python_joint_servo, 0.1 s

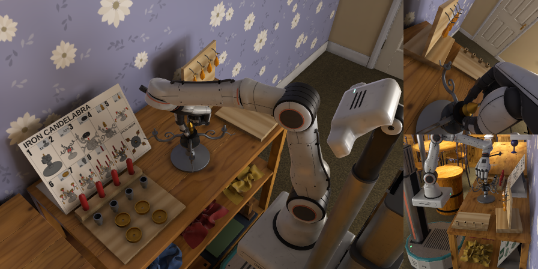R joints -16 11 98 -68 105 84, 556 0 171, -2 -1 -100, -8 -100 1, 10, tips 13 44 177, 28 88 178, 9 63 99, -14 58 88, -30 58 79. Torso joints 381. Base. Camera -103 727 1154, 44 -53 -72, -76 -65 1
arm.servo_j([-0.274, 0.194, 1.717, -1.186, 1.832, 1.464])
arm.gripper.move(0.010)
arm.move_thumb(0.013, 0.044, 0.177)
arm.move_index(0.028, 0.088, 0.178)
arm.move_middle(0.009, 0.063, 0.099)
arm.move_ring(-0.014, 0.058, 0.088)
arm.move_little(-0.030, 0.058, 0.079)
torso.move(0.381)
base.move(0.000, 0.000, 0.000)

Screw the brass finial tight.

arm.servo_j([-0.274, 0.195, 1.715, -1.186, 1.833, 1.464])
arm.gripper.move(0.014)
arm.move_thumb(0.010, 0.042, 0.176)
arm.move_index(0.033, 0.090, 0.178)
arm.move_middle(0.009, 0.063, 0.098)
arm.move_little(-0.030, 0.058, 0.078)
